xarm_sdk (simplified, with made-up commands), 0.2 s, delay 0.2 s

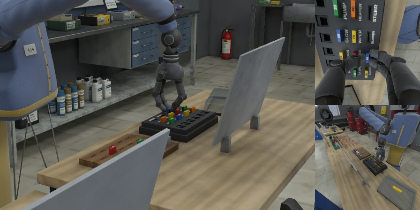R 690 26 68, -1 0 -100, -97 26 2, 9, tips 0 -16 176, 15 15 177, -15 15 177. Base. Camera 1141 -1852 624, -25 93 -27, 97 26 1
arm.set_servo_cartesian([689.9, 26.3, 68.1, 179.1, 0.0, -105.1])
arm.set_gripper_position(48)
arm.move_thumb(0.0, -16.2, 175.5)
arm.move_index(15.2, 14.9, 177.3)
arm.move_middle(-15.2, 15.0, 177.3)
base.move(0.0, 0.0, 0.0)

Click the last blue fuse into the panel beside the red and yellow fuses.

arm.set_servo_cartesian([688.2, 24.4, 80.5, 179.1, 0.0, -105.1])
arm.set_gripper_position(49)
arm.move_thumb(0.0, -15.9, 175.2)
arm.move_index(15.2, 15.0, 177.2)
arm.move_middle(-15.2, 15.1, 177.2)
